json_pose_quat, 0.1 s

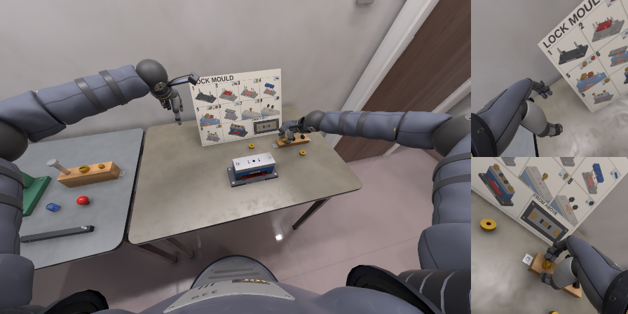R 651 -279 37, 4 1 -100, 99 17 4, 29, tips 15 25 124, 23 69 125, 7 69 125, -10 40 66, -21 39 60. L 661 179 193, 1 0 -100, -99 -17 -1, 67, tips 15 -6 124, 24 -88 125, 7 -88 125, -10 -40 66, -22 -39 60. Camera 126 -6 565, 63 -5 -77, -7 -100 0
{"right": {"position": [0.651, -0.279, 0.037], "rotation": [0.014, 0.645, 0.764, 0.016], "gripper": 0.029, "thumb": [0.015, 0.025, 0.124], "index": [0.023, 0.069, 0.125], "middle": [0.007, 0.069, 0.125], "ring": [-0.010, 0.040, 0.066], "little": [-0.021, 0.039, 0.060]}, "left": {"position": [0.661, 0.179, 0.193], "rotation": [0.002, -0.763, 0.646, -0.002], "gripper": 0.067, "thumb": [0.015, -0.006, 0.124], "index": [0.024, -0.088, 0.125], "middle": [0.007, -0.088, 0.125], "ring": [-0.010, -0.040, 0.066], "little": [-0.022, -0.039, 0.060]}}

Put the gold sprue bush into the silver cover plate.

{"right": {"gripper": 0.021, "thumb": [0.015, 0.029, 0.124], "index": [0.023, 0.065, 0.125], "middle": [0.007, 0.064, 0.125], "ring": [-0.010, 0.040, 0.067], "little": [-0.021, 0.040, 0.059]}, "left": {"little": [-0.021, -0.039, 0.060]}}
